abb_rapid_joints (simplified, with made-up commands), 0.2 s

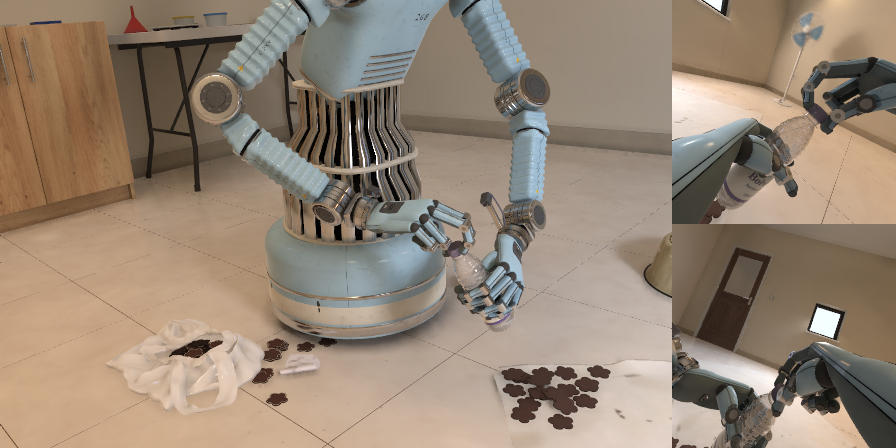R joints 0 45 -30 101 60 34 -12, 454 -194 330, 42 38 -83, 89 3 46, 24, tips 16 67 126, 26 108 127, 7 109 127, -9 62 69, -21 61 60. L joints 63 18 -87 46 19 30 86, 461 -170 228, -57 -63 -53, -75 67 2, 19, tips 16 -63 128, 24 -104 127, 6 -92 128, -11 -109 122, -28 -126 107. Torso joints 23. Camera 1053 -1039 739, -69 64 -32, 70 71 -7
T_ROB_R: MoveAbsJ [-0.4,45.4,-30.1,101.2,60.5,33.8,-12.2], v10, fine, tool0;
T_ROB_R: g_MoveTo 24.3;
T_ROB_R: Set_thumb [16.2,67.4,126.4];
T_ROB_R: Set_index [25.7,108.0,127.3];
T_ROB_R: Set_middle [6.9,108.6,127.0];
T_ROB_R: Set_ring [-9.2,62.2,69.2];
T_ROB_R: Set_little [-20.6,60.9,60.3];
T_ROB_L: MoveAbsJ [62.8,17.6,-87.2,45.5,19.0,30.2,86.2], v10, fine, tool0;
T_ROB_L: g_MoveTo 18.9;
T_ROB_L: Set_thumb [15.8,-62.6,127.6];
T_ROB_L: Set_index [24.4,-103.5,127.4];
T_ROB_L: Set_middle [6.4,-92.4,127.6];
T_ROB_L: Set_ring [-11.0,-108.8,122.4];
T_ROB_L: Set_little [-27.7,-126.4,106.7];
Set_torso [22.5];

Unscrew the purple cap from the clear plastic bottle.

T_ROB_R: MoveAbsJ [13.4,59.5,-44.9,89.3,39.1,46.6,5.0], v300, fine, tool0;
T_ROB_R: g_MoveTo 8.2;
T_ROB_R: Set_thumb [17.3,83.8,123.4];
T_ROB_R: Set_index [24.2,96.4,124.7];
T_ROB_R: Set_middle [6.4,96.6,123.9];
T_ROB_R: Set_ring [-9.2,62.3,65.3];
T_ROB_R: Set_little [-19.6,60.9,57.0];
T_ROB_L: MoveAbsJ [62.8,17.7,-87.3,45.7,19.0,30.0,86.3], v10, fine, tool0;
T_ROB_L: g_MoveTo 3.8;
T_ROB_L: Set_thumb [16.7,-72.3,126.2];
T_ROB_L: Set_index [24.1,-97.2,126.2];
T_ROB_L: Set_middle [6.1,-84.7,125.2];
T_ROB_L: Set_ring [-11.0,-108.5,122.0];
T_ROB_L: Set_little [-27.7,-126.2,106.7];
